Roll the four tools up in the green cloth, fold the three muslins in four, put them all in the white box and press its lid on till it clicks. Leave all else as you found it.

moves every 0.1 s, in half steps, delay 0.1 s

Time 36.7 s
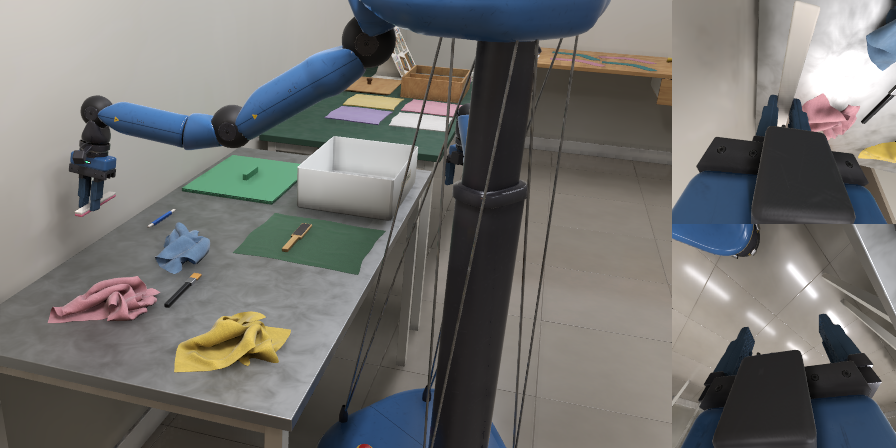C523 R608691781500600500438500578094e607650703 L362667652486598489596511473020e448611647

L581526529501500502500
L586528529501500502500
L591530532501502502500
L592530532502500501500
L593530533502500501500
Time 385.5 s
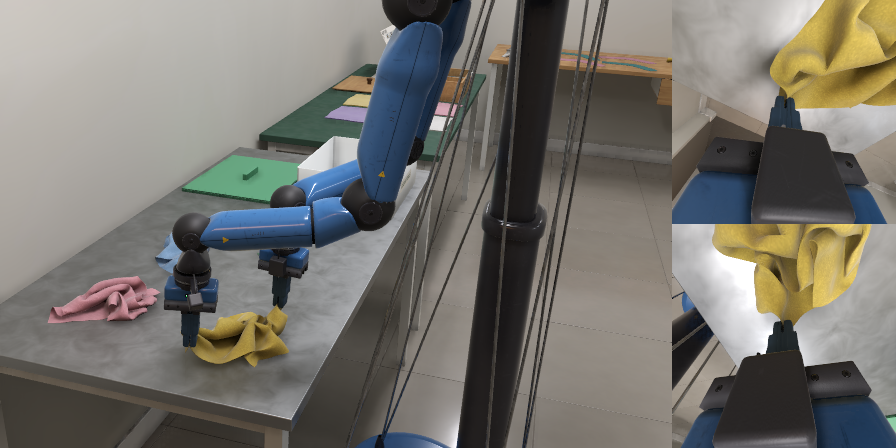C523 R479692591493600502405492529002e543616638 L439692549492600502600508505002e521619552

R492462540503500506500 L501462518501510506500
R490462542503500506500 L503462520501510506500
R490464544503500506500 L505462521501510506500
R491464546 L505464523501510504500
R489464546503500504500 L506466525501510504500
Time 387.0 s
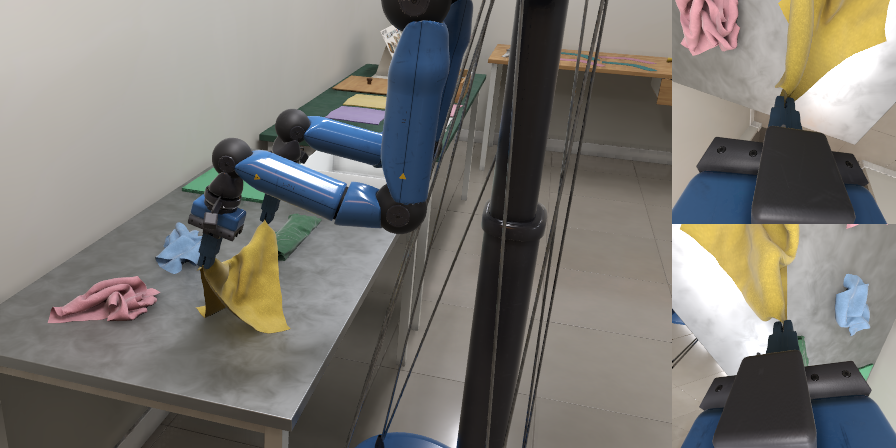C523 R468660630475597507407474527002e556620653 L444660570474596507593527474002e536620553

R496492511 L501492506
hold
L500500500
R500500500
hold
hold
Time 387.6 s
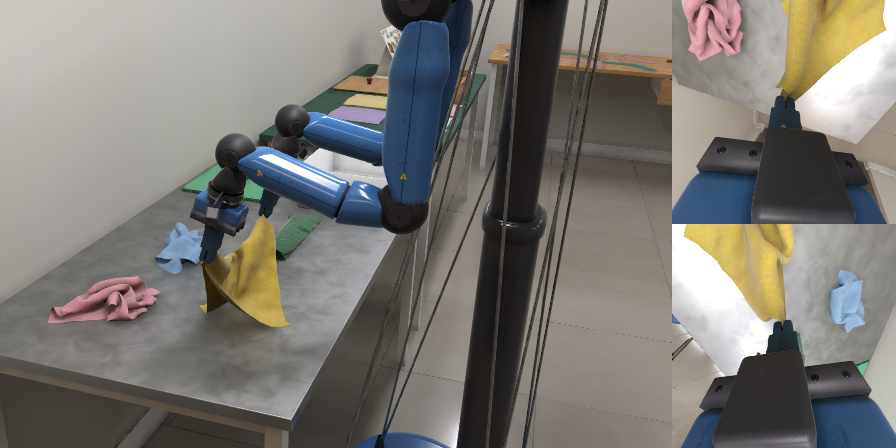C523 R467659632474596508408473527002e556620653 L444659572473596507592528472002e537620553

hold
L498498498
hold
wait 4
L491514495502494498500
L480530491501488494500
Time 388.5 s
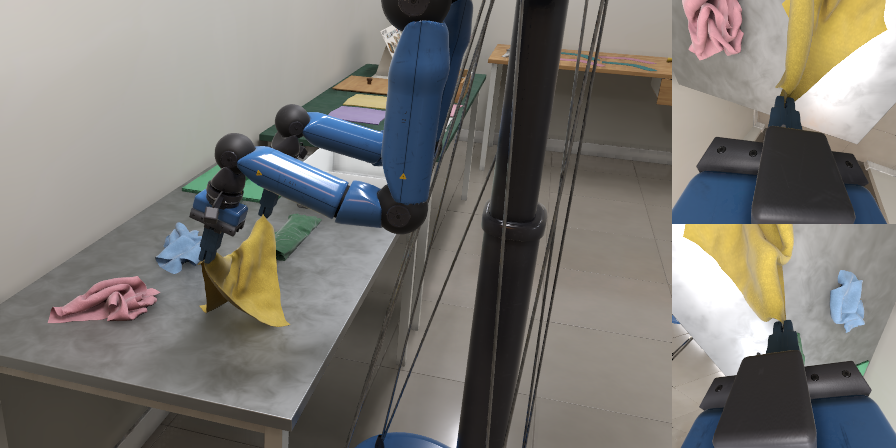C523 R467659632474596508408473527002e556620653 L444659571474596507592527473002e536620553

L470544488503484492500
L465552485502480490500
L465558483502476490500
L467560485502476490500
L472560486503478492500
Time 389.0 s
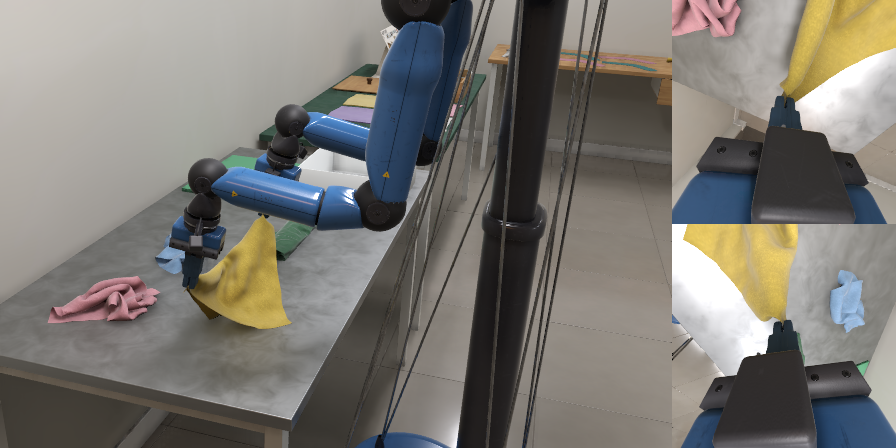C523 R467659632474596508408473527002e556620653 L435673567481598506598519492002e527620554

L474560490501480492500
L476566489501478492500
L478570489501476492500
L480570491499478490500
L481564493499480492500
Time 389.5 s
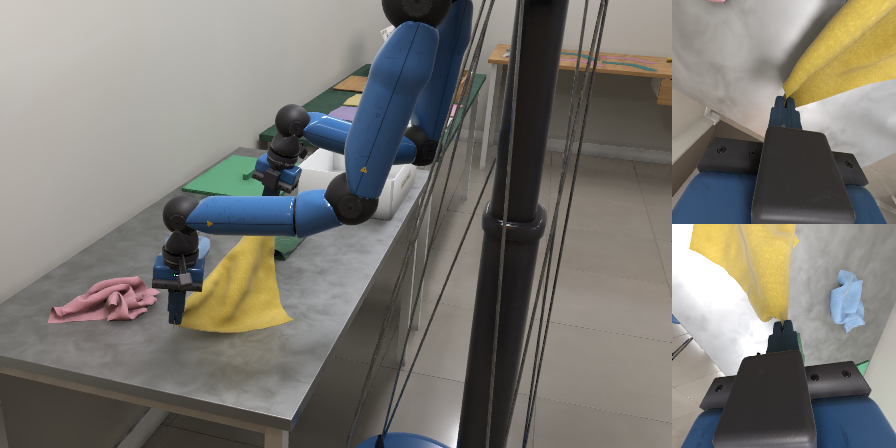C523 R467659632474596508408473527002e556620653 L428692564490599504599510513002e514618555

L487548494499484494500
L493530495499490496500
L496514499
hold
L502498500
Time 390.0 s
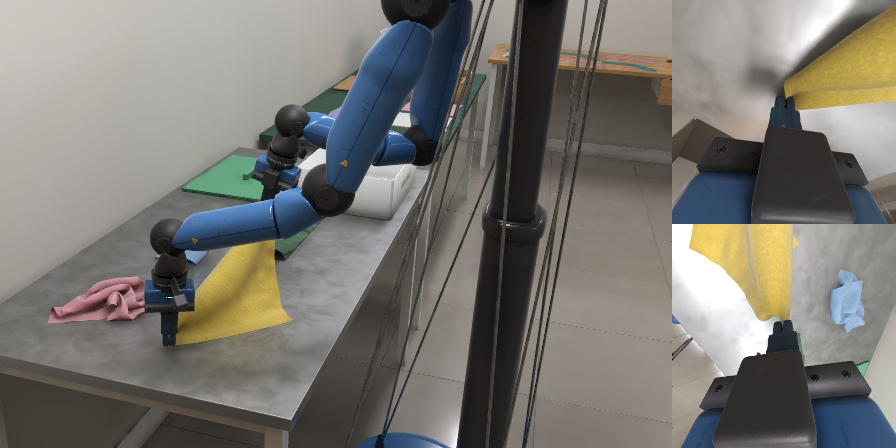C523 R467659632474596508408473527002e556620653 L425702563494600502597506523002e503614556

hold
hold
hold
L500500500500498500507
L500500500500498500516
L500498498
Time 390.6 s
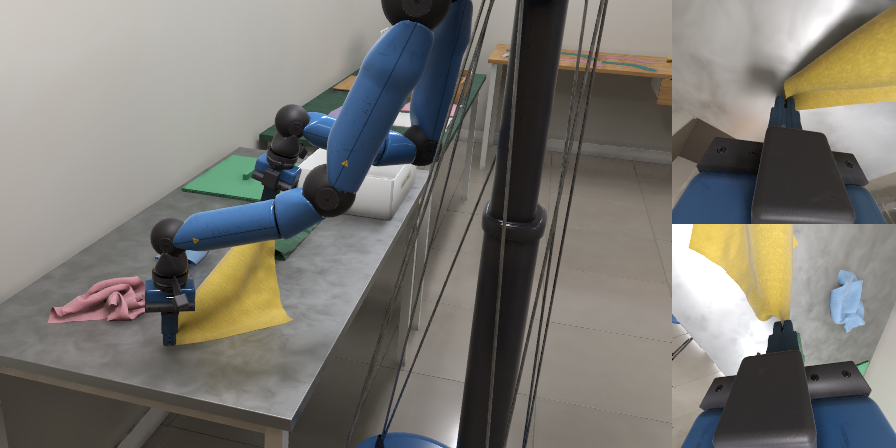C523 R467659632474596508408473527002e556620653 L426702563494600502597506524002e504614556

L500496498498500500523
L500490500
L502480502500498500511
L507452503500496498500
L513428504500496498500
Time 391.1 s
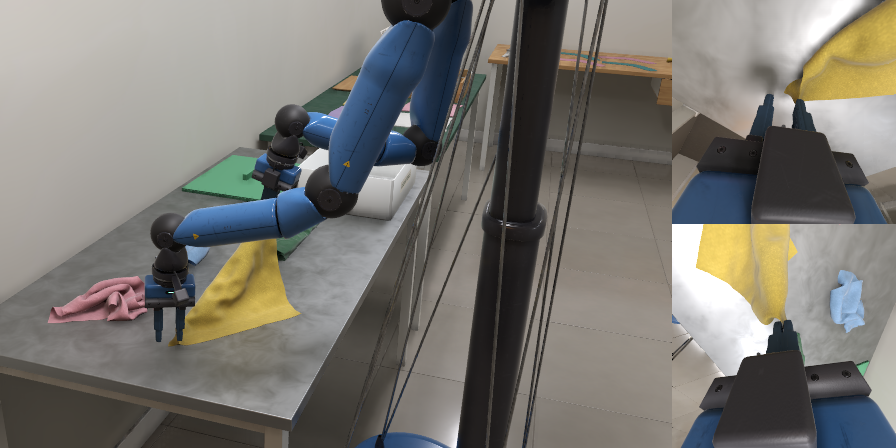C523 R467659632474596508408473527002e556620653 L426698563494600502597506525030e505615556

L518436510500496498500
L528456512499494496500
L539470518499494496500
L552476525499494496500
L565482531
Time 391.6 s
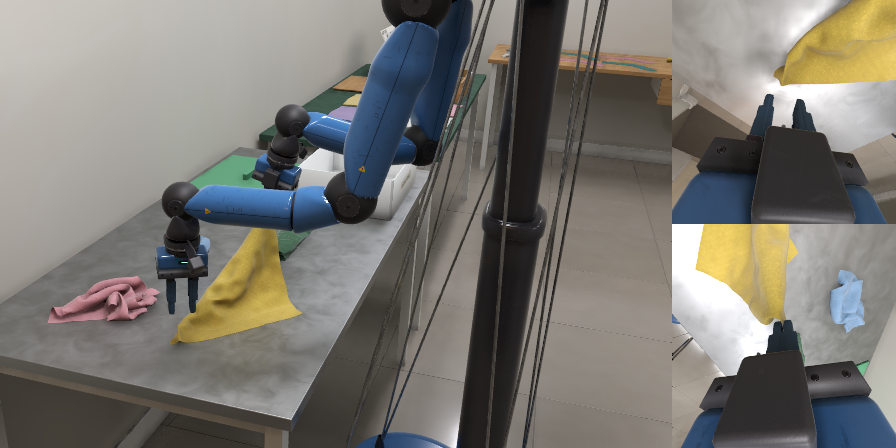C523 R467659632474596508408473527002e556620653 L434684567496600501595504530030e514617556

L572484536500496498500
L576486537500494498500
L574490536502494498500
L568498534502494498500
L564506533499494496500
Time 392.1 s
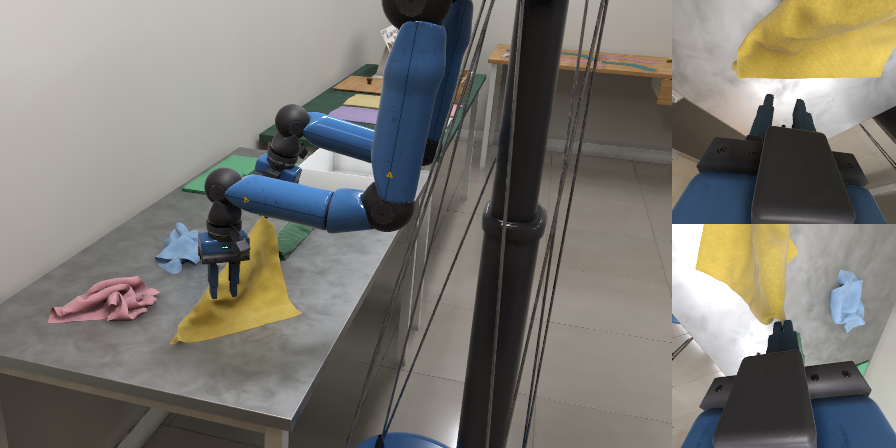C523 R467659632474596508408473527002e556620653 L453681576497600500594502535030e530620554

L564522535499494496500
L566536537500494498500
L564546537502494498500
L560548534502494498500
L546538526
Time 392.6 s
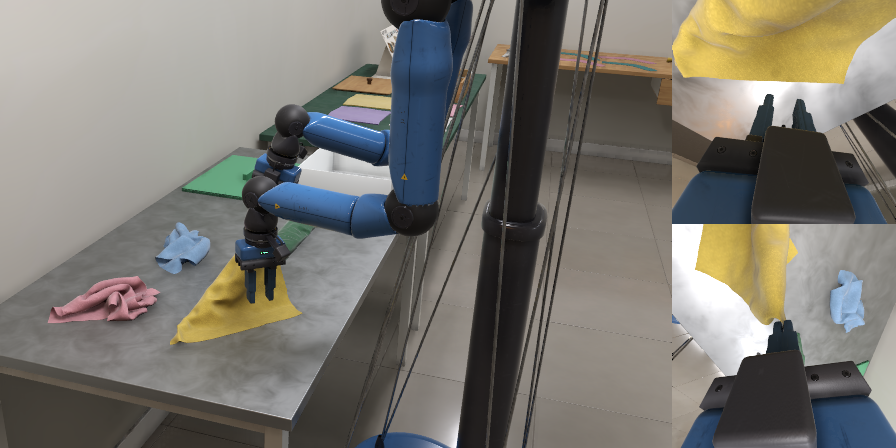C523 R467659632474596508408473527002e556620653 L471689586500600500592501540030e541620550

L529526518500498500500
L513514508
hold
L500500500
hold
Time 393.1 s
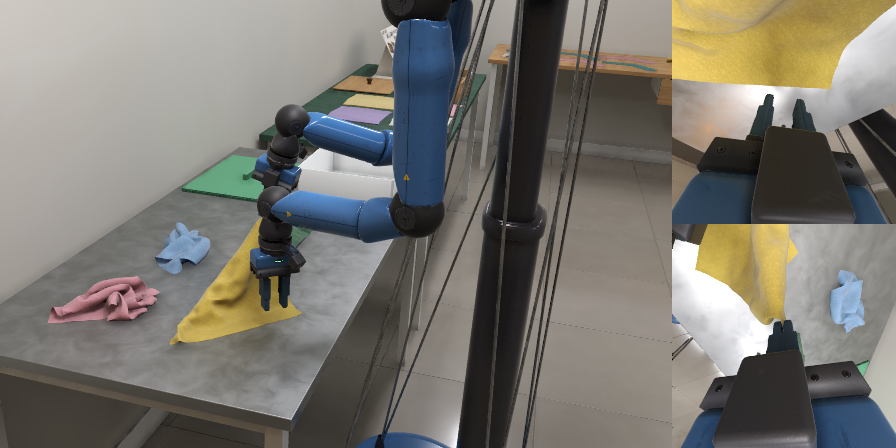C523 R467659632474596508408473527002e556620653 L476694590500600499591501542030e543620548

R500500502 L502500502500498500500
R499506510500498498500 L507502509500496500500
R497514521499496496500 L513504518502494500500
R494518529499496496500 L516506526502490500500
R495522533499494494500 L519508532500488500500
R495524535499492494500 L519508530500490500500
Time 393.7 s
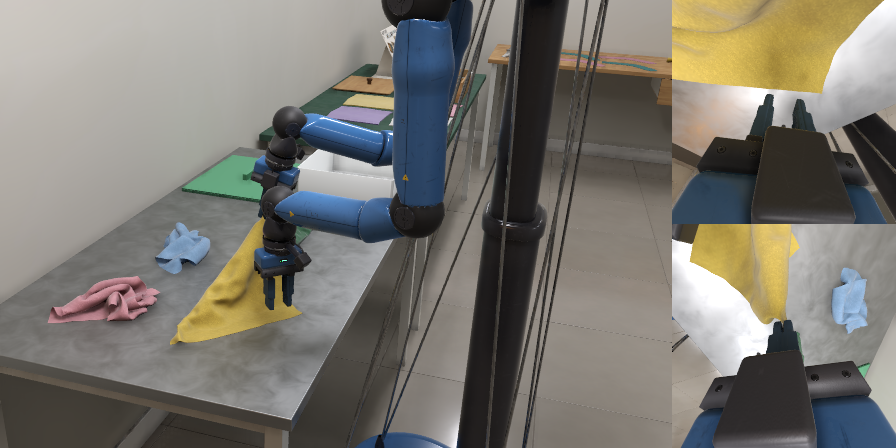C523 R467661636476597507407475525002e556620654 L479695593500600500589500546030e543620548

R494524531499492494500 L518510526502490498500
R494524527499492496500 L515512520502492498500
R493524521501490496500 L511514517500494500500
R494524517501490496500 L508518513500496500500
R496524517501490496500 L506518511500496500500
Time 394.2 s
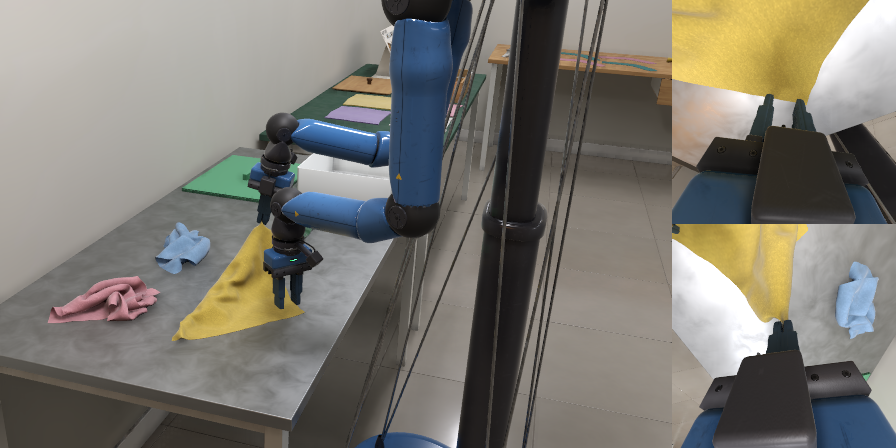C523 R465669644481598505403480517002e554620655 L483699600500600500584500554030e541620548

R498520514502492498500 L505516507
R497512508500496498500 L503510506
R499506504500498498500 L502506502
hold
hold
